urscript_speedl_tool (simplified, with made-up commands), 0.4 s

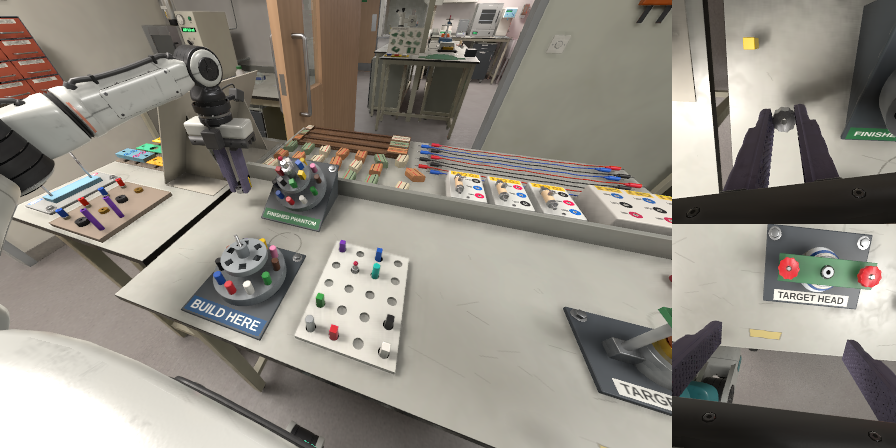R 399 180 48, 0 100 0, 93 0 -36, 128. L -249 327 493, 0 100 1, 99 1 -14, 23. Base. Head 21 43. Camera 383, 0 68 73, 100 0 0

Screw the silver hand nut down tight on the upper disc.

right: speedl(in_tool([0.000, 0.000, 0.000, 0.00, 0.00, 0.00]), a=5)
right: rq_move(0)
left: speedl(in_tool([-0.141, 0.069, -0.062, 0.01, 0.00, -0.70]), a=5)
left: rq_move(222)
set_base([0.000, 0.000, 0.000])
set_head([0.00, 0.00])
